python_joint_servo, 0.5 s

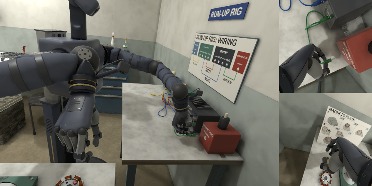R joints 94 87 -76 134 -117 113 -59, 401 -430 219, 25 5 -97, 18 -98 0, 11, tips 17 28 106, 17 66 107, 6 43 74, -10 40 66, -21 39 59. L joints 83 9 -91 71 -111 78 9, 652 -25 56, 56 -50 -66, 26 -65 71, 1, tips 17 -34 106, 19 -56 108, 7 -45 63, -10 -43 56, -22 -42 51. Torso joints 672. Base. Camera 561 -677 494, -24 89 -38, 95 30 11
right.servo_j([1.643, 1.515, -1.321, 2.346, -2.041, 1.968, -1.029])
right.gripper.move(0.011)
right.move_thumb(0.017, 0.028, 0.106)
right.move_index(0.017, 0.066, 0.107)
right.move_middle(0.006, 0.043, 0.074)
right.move_ring(-0.010, 0.040, 0.066)
right.move_little(-0.021, 0.039, 0.059)
left.servo_j([1.445, 0.161, -1.585, 1.240, -1.940, 1.363, 0.157])
left.gripper.move(0.001)
left.move_thumb(0.017, -0.034, 0.106)
left.move_index(0.019, -0.056, 0.108)
left.move_middle(0.007, -0.045, 0.063)
left.move_ring(-0.010, -0.043, 0.056)
left.move_little(-0.022, -0.042, 0.051)
torso.move(0.672)
base.move(0.000, 0.000, 0.000)

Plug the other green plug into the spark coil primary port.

right.servo_j([1.644, 1.515, -1.320, 2.347, -2.040, 1.969, -1.029])
right.move_thumb(0.017, 0.029, 0.106)
right.move_middle(0.006, 0.044, 0.074)
right.move_ring(-0.010, 0.040, 0.065)
left.servo_j([1.429, 0.151, -1.587, 1.156, -1.939, 1.326, 0.089])
left.gripper.move(0.000)
left.move_thumb(0.017, -0.040, 0.103)
left.move_index(0.019, -0.050, 0.105)
left.move_ring(-0.010, -0.044, 0.056)
left.move_little(-0.021, -0.042, 0.051)
